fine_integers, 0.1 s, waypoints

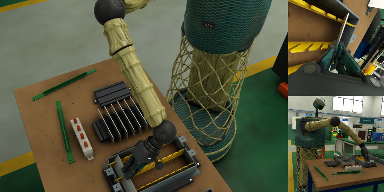R 918 -29 58, 52 -38 -76, 62 -45 65, 2. Base. Camera 1397 290 1166, -58 -30 -76, -46 89 0
91762,-2863,5778,22105,11279,4094,229,0,0,0

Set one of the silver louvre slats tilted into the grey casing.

91848,-2856,5790,22098,11275,4099,529,-8,0,-7
